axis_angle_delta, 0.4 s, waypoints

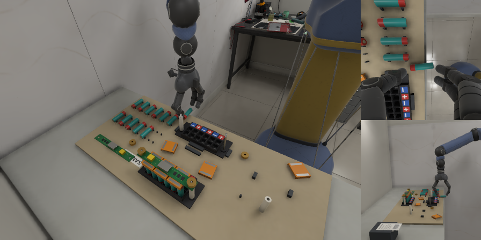R 624 -576 56, -2 1 -100, -97 23 2, 68, tips 0 -46 177, 15 45 179, -15 44 178. Base. Camera 1147 -312 529, -64 -37 -67, -46 88 -5

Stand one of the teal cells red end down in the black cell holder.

position: -0.3 -0.1 0.1; rotation: 0.10 -0.64 -0.76 4.0; gripper: 4.5; thumb: 0.0 1.2 0.0; index: 0.0 -1.3 -0.1; middle: 0.0 -1.2 0.0
base: 0.0 0.0 0.0
